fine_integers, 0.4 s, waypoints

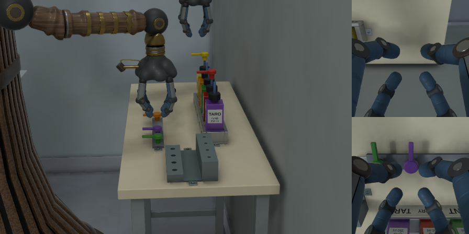R 457 -93 94, 0 0 -100, 71 70 0, 43, tips 0 -31 179, 31 0 179, 0 31 178, -31 0 178. L 619 412 247, -1 0 -100, -70 71 0, 50, tips 0 35 178, 35 0 178, 0 -35 178, -35 1 178. Base. Camera 458 -1734 656, 3 94 -34, 100 -4 -1
45704,-9319,9365,-12065,-29004,60,4252,0,-3089,17863,3058,23,17860,34,3123,17829,-3147,-44,17814,61896,41246,24714,11935,-28986,-20,4970,0,3480,17844,3475,-21,17826,-31,-3450,17833,-3476,53,17824,0,0,0

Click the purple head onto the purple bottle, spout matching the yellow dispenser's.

45780,-9137,3843,-11905,-29004,5,4266,0,-3039,17870,3070,30,17857,34,3138,17827,-3172,-45,17818,61862,41242,24710,11936,-28985,-18,5006,0,3527,17864,3572,-9,17823,-21,-3461,17829,-3503,43,17812,-2,-5,1
